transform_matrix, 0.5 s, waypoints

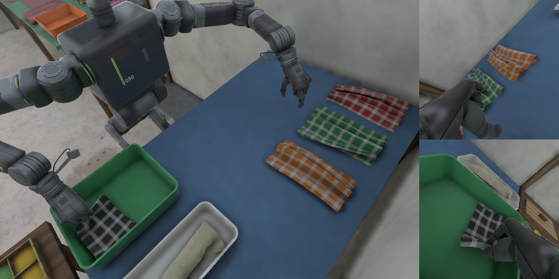R 248 -423 59, -14 0 -99, 99 -5 -14, 0, tips 13 39 126, 16 54 126, 7 45 64, -10 42 58, -22 41 52. L 517 341 103, 0 0 -100, -97 26 0, 47, tips 15 -4 124, 15 -89 125, 6 -43 74, -10 -40 66, -21 -39 60. Base. Camera 779 -311 740, -48 39 -79, 74 66 -12
right matrix: 0.048 0.989 -0.138 0.248 0.999 -0.048 0.003 -0.423 -0.004 -0.138 -0.990 0.059; gripper: 0.000; thumb: 0.013 0.039 0.126; index: 0.016 0.054 0.126; middle: 0.007 0.045 0.064; ring: -0.010 0.042 0.058; little: -0.022 0.041 0.052
left matrix: -0.257 -0.966 -0.001 0.517 -0.966 0.257 -0.001 0.341 0.001 0.001 -1.000 0.103; gripper: 0.047; thumb: 0.015 -0.004 0.124; index: 0.015 -0.089 0.125; middle: 0.006 -0.043 0.074; ring: -0.010 -0.040 0.066; little: -0.021 -0.039 0.060
base: 0.000 0.000 0.000

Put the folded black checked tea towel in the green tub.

right matrix: 0.049 0.989 -0.139 0.211 0.999 -0.049 0.004 -0.425 -0.003 -0.139 -0.990 0.032; thumb: 0.015 0.052 0.122; index: 0.018 0.040 0.121; little: -0.021 0.040 0.053
left matrix: -0.257 -0.966 -0.001 0.517 -0.966 0.257 -0.001 0.342 0.001 0.001 -1.000 0.102; thumb: 0.015 -0.005 0.124; index: 0.015 -0.090 0.125; ring: -0.010 -0.041 0.066
